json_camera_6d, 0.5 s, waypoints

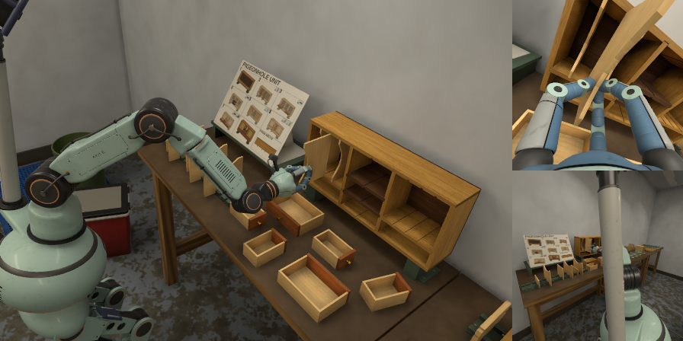R 169 2 1323, 78 -36 51, 62 47 -63, 1, tips 0 -12 146, 5 4 146, -6 4 145. Base. Camera 943, 6 -82 -57
{"arm": {"position": [0.169, 0.002, 1.323], "rotation": [0.016, -0.809, -0.588, 0.624, 0.468, -0.626], "gripper": 0.001, "thumb": [0.000, -0.012, 0.146], "index": [0.005, 0.004, 0.146], "middle": [-0.006, 0.004, 0.145]}, "base": [0.000, 0.000, 0.000]}

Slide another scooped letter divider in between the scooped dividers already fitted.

{"arm": {"position": [0.214, -0.016, 1.352], "rotation": [0.015, -0.808, -0.589, 0.624, 0.467, -0.626], "gripper": 0.010, "thumb": [0.000, 0.006, 0.136], "index": [-0.015, -0.009, 0.130], "middle": [0.014, -0.008, 0.131]}, "base": [0.000, 0.000, 0.000]}
